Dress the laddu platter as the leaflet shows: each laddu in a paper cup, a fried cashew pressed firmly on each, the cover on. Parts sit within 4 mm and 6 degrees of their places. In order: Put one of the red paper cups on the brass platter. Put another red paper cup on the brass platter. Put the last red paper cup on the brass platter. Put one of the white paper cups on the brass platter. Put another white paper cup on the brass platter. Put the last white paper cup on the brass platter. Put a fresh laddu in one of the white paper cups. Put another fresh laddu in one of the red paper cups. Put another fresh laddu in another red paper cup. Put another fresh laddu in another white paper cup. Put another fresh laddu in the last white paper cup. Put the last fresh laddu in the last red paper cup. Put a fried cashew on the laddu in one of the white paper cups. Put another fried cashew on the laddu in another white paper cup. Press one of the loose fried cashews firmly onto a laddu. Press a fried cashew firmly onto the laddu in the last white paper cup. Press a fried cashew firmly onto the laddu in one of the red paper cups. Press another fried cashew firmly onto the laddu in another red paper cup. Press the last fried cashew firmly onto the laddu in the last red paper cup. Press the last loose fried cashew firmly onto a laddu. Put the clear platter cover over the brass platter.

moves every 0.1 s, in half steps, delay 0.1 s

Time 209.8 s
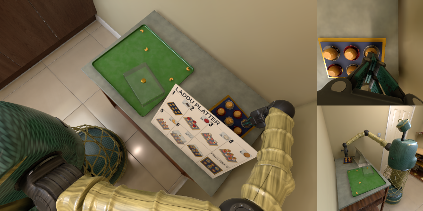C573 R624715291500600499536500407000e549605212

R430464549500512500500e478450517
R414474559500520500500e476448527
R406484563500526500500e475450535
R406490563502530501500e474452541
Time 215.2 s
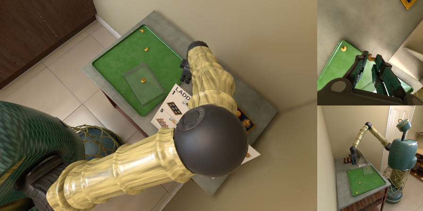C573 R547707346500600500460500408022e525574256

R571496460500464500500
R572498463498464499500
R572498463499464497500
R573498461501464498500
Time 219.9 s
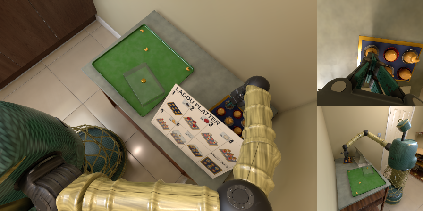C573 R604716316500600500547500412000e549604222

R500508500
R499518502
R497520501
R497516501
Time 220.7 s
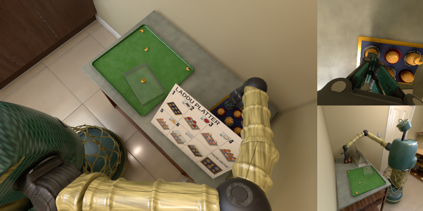C573 R604719316501600501547500412000e550605223

R498504499
R498492499
R498480499
R495468502
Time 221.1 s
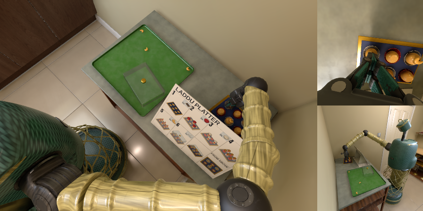C573 R604718316500600500547500412000e550605223

R476458516
R456456533498496499531
R435464551497488501500
R419474564499480502500
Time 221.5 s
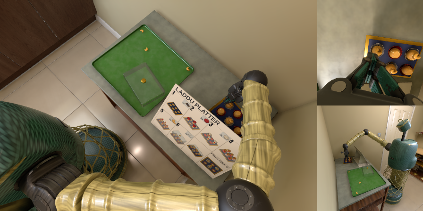C573 R598710320501600500549500413003e548601223

R413486568500472500500
R413490568500466500500e486478544
R411494567500464500500
R410496569500464500500
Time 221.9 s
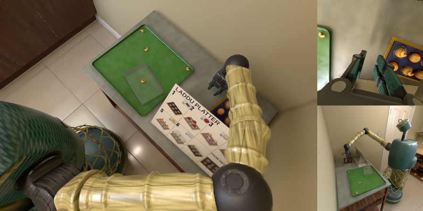C573 R580707335500600500567500426031e545596231

R411500567500462500500
R412500569499462502500
R413500568499464502500
R411500567502464501500
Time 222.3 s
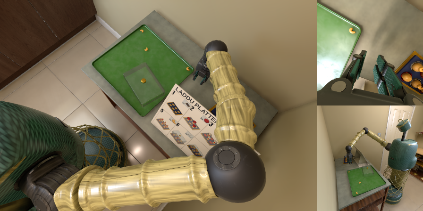C573 R561707349500600499585499447031e542594242

R411498567502462501500
R413498568502462501500
R413500568500464500500
R413502568500464500500e478500567
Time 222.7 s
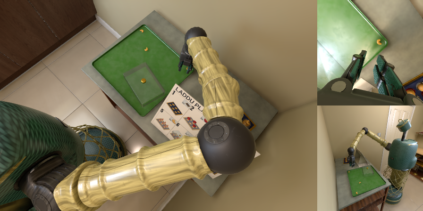C573 R542707364500600500596499473031e539593255

R413500568500462500500e477500566
R414498566502462501500e477504564
R413500568502464501500
R413502568500464500500
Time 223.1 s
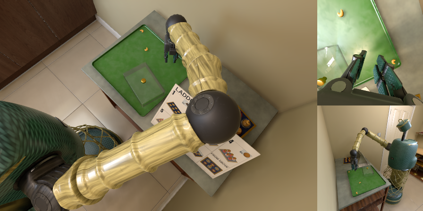C573 R523707378501600500600499500031e534594270

R411508567500464500500
R411512567500466500500
R416520565502474501500
R422530561502482501500
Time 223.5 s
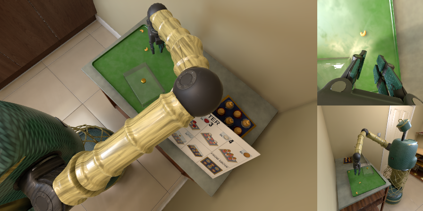C573 R504709393501600499597499526031e528597285

R443540543
R465542527
R487534510e491516522
R497524503e495508511
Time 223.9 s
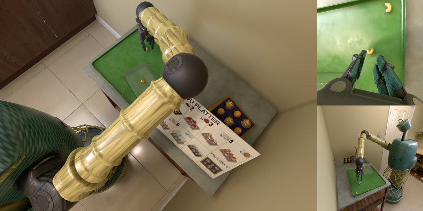C573 R493717401501600500595500531031e522602298

R500514500
R498508499
hold
hold
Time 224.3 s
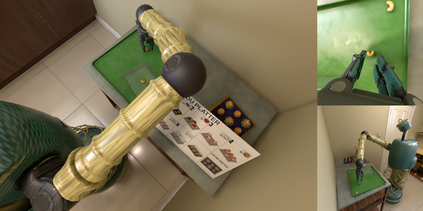C573 R493720401500600500595500531031e522604299

hold
hold
hold
R503500499
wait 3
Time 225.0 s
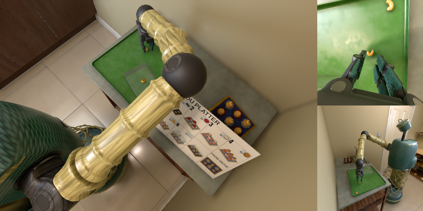C573 R494720401500600500595500531031e522604299

R498510499
R498520499
R497530501
R497532501
R496528498
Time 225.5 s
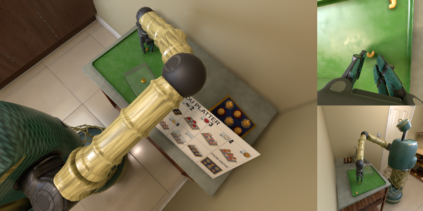C573 R493724401500600500595500531031e522606300

R498520499
R498512499
R500506500
hold
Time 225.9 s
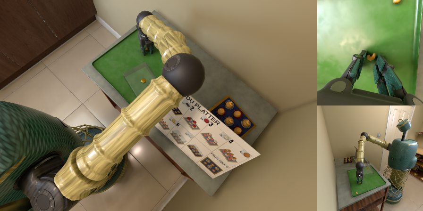C573 R493729401500600500595500531031e522608302

hold
R498502499500502500482
hold
R499502502500500500500
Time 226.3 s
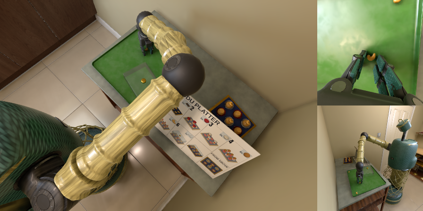C573 R493729401500600500595500530029e522608302

hold
R500494500
R500482500500500500493
R504458495500500500504
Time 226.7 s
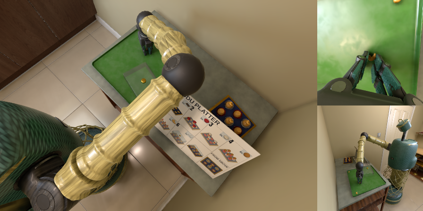C573 R493729401500600500595500530019e522608302

R514432487
R536422472500504500500
R558430455500510500500e523456434
R568448446500518500500e525462430
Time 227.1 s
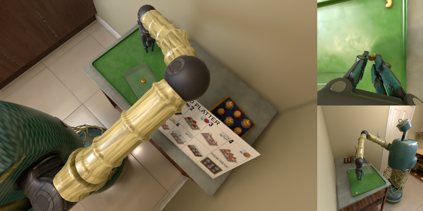C573 R497716398500600500596500529019e524602295

R567466448499530502500e524472437
R562480450499536502500
R560486456498538499500
R555492458498538499500
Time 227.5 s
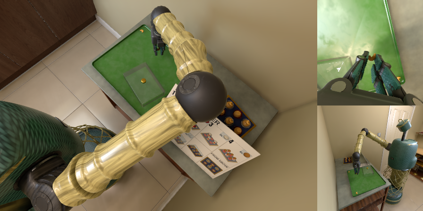C573 R511708387500600501600500509019e530595280

R555494458498538499500
R554496455500538500500
R555498456500538500500
R555498458500538500500
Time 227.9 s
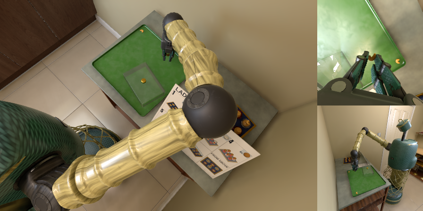C573 R523707377500600500598500481019e533592271

R555500458500538500500
R555500458498536499500
R555500458498536499500e503488467
R555500458500538500500e503488467
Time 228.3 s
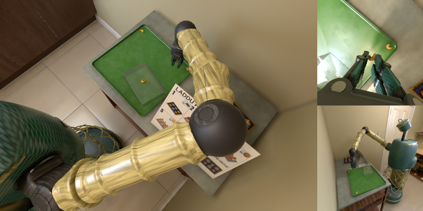C573 R535706368500600500589500454019e535590262

R555498458500538500500
R554498455500538500500
R555500456500538500500
R555500458498538499500
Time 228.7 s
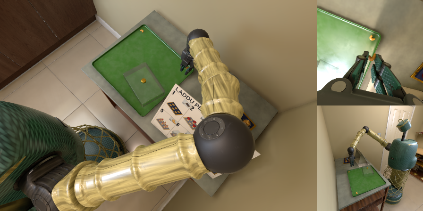C573 R547706359500600500572501431019e537588254

R553500457498538499500
R555498458500538500500
R555498458500538500500
R555498456500538500500
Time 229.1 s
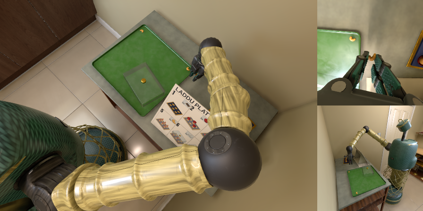C573 R559707350500600500550500413019e538588247

R555500458498536499500
R555500458498536499500e498492480
R555498458501538498500
R553498457501538498500
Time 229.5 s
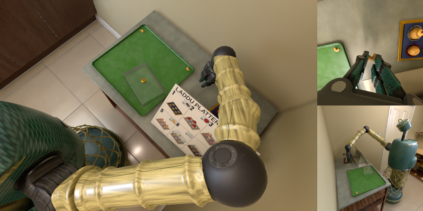C573 R571707340499600500524500403019e539587241

R554500455498538499500
R555500458498538499500
R555498458500538500500
R553500457500538500500
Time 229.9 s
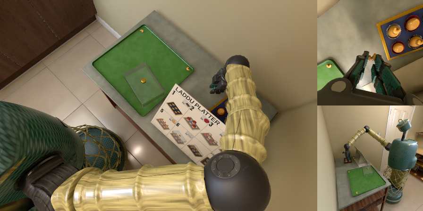C573 R583707331500600500495500400019e539587237

R555500458500538500500
R555502458500538500500
R557502457500538500500
R562506450498534499500
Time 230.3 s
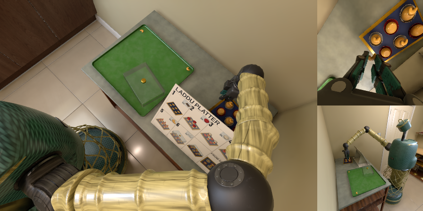C573 R597707320499600500464500407019e541589231

R572512441498528499500e510516487
R569520444501520498500
R553528457501510498500
R532530475
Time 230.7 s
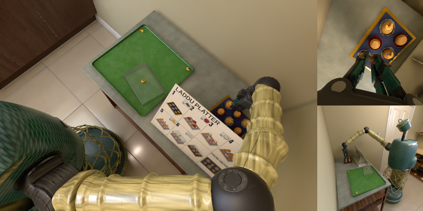C573 R610709310500600500448500415019e543592229

R512524492
R500516500
R497508501
R497504501
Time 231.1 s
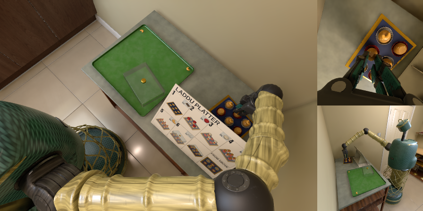C573 R614715307500600500447500415019e545596228

hold
hold
hold
hold
hold
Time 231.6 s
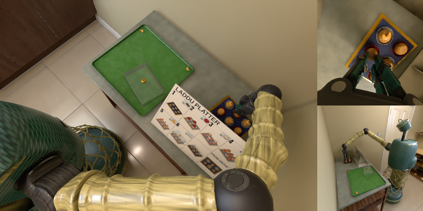C573 R614716307500600500447500415019e546597228

hold
R497498501
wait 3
R498506499
R496512498
R497516501
R497514501
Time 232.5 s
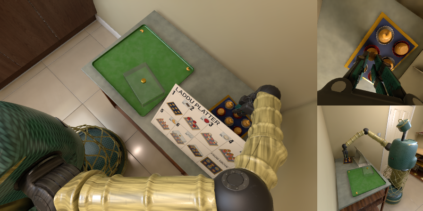C573 R614717307500600500447500415019e546597229

R499510502
R500504500
hold
hold
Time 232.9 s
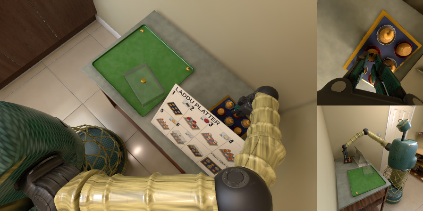C573 R614720307500600500447500415019e546598229

hold
R497500501500500500512
hold
hold
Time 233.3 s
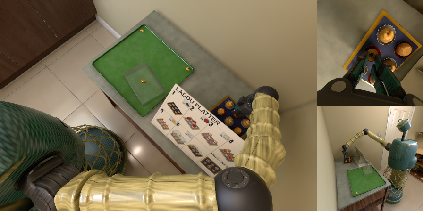C573 R614720307500600500447500415023e546598229

hold
R498490499
R498476499
R498474499
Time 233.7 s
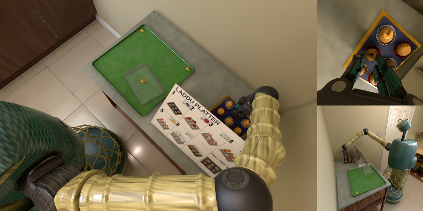C573 R614718307500600500447500415031e546597228

R498484499
hold
hold
R500500500500500500469
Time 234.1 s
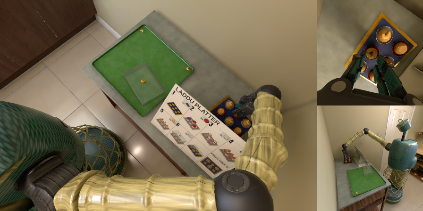C573 R614716307500600500447500415031e546597228

R497498501
R497498501
hold
R500500500
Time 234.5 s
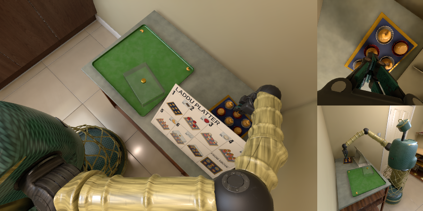C573 R614716307500600500447500415000e546597228

R498510499
R497518501
R499520502
R500514500
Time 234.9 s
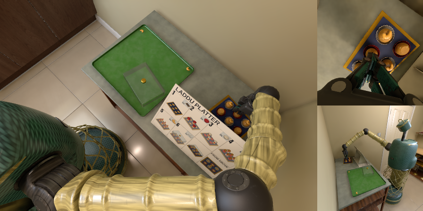C573 R614718307500600500447500415000e546598228

R498514499
R500516500
hold
hold
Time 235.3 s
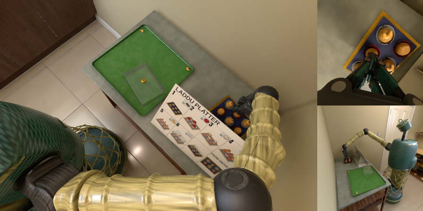C573 R614719307501600500447501415000e546598229

R500504500
R500494500
R500480500
R495468502
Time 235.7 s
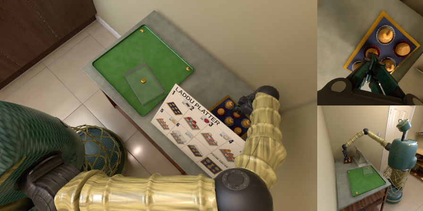C573 R614717307500600500447500415000e546597228

R476458520e485470511
R459456541498496499525
R441462562498486499500
R431476571500476500500
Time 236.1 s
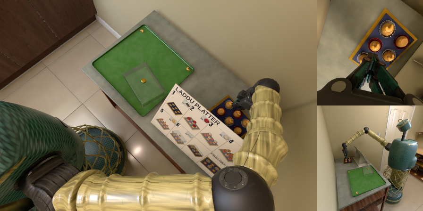C573 R608710313500600500449500414003e543592230

R439486563500468500500
R447492554500464500500
R455494546500462500500
R455496544500460500500
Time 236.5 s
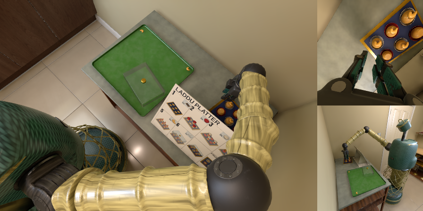C573 R596707325501600500471500404025e541589236

R455498544500462500500
R455498544499462502500
R458498543499462502500
R458500543500462500500
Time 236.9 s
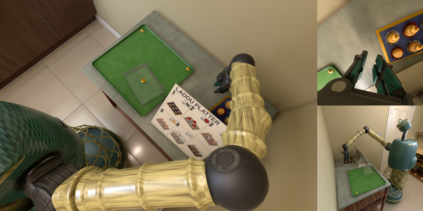C573 R586707335500600499500499400025e541590240

R456500542502462501500
R455498544502462501500e496502524
R458498543500462500500
R457498545500462500500
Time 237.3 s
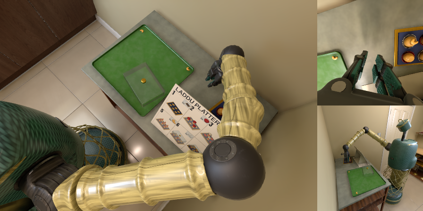C573 R576707345500600500532500405025e540590246

R457500545500462500500
R458500543500462500500
R456500542500462500500
R456500542500462500500
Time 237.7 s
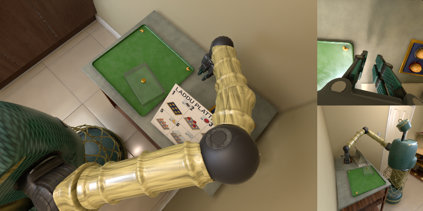C573 R567707355500600499557499418025e539592252

R456500542500462500500
R457498545502462501500
R458498543502462501500
R458500543500462500500
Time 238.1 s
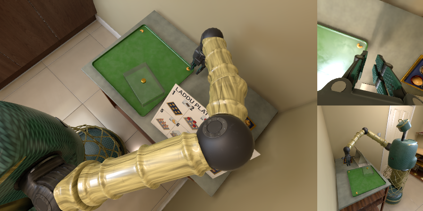C573 R559707363500600500576500435025e539594256

R458500543500462500500
R455500544500462500500
R456500542500462500500
R458498543500462500500
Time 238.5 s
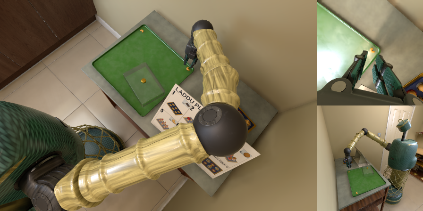C573 R550707372500600499591500459025e538596263

R458500543500464500500e490506535
R455500544502462501500e489506537
R455498544502462501500e490510535
R458500543501462498500
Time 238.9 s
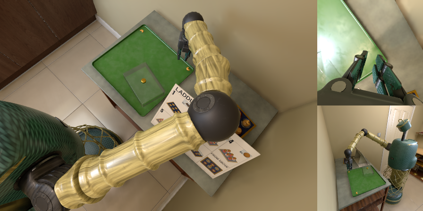C573 R541707381500600500599500487025e536598271

R458500543501462498500
R458500543500462500500
R456500542500462500500
R458500543500462500500
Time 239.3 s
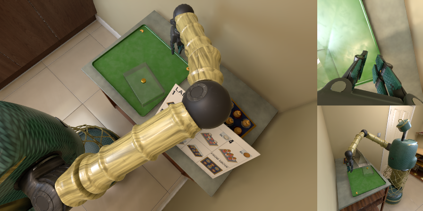C573 R532707391500600500599500515025e534601279

R458498543500462500500
R456500542500462500500
R456500542500462500500
R458500543500462500500
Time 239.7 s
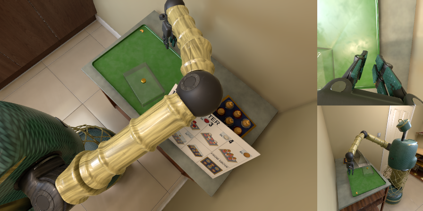C573 R523707400500600500590500543025e531604287

R458500543500464500500
R458500543502462501500
R458500543502462501500
R458502543500462500500
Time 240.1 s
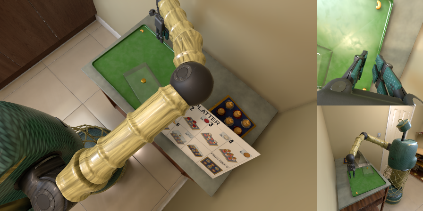C573 R514707409500600500575500566025e527608295

R455502544501462498500
R455504544501462498500e472512540
R452506547500462500500
R447508554500464500500
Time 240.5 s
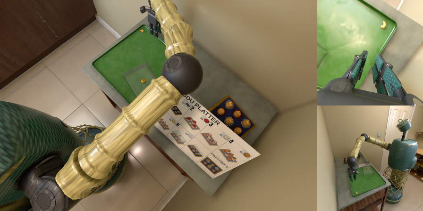C573 R504708419500600500553500585025e522612304

R438518565500470500500
R432528569502478501500
R444538555503488499500
R466544535
